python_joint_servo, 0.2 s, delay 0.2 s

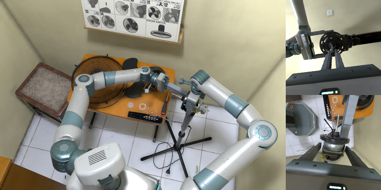R joints 105 33 -104 101 -79 84 -18, 607 -160 985, 0 -2 -100, 100 -10 0, 103. L joints 68 26 -86 78 -7 45 -15, 643 -102 986, -11 -99 2, 0 -2 -100, 13. Torso joints 677. Base. Camera -2 -182 2259, 39 20 -90, 41 -91 -3
right.servo_j([1.835, 0.576, -1.809, 1.770, -1.387, 1.458, -0.316])
right.gripper.move(0.103)
left.servo_j([1.193, 0.454, -1.497, 1.359, -0.118, 0.787, -0.262])
left.gripper.move(0.013)
torso.move(0.677)
base.move(0.000, 0.000, 0.000)

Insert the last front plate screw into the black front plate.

right.servo_j([1.928, 0.566, -1.755, 1.728, -1.289, 1.554, -0.343])
left.servo_j([1.216, 0.552, -1.517, 1.361, -0.081, 0.884, -0.228])
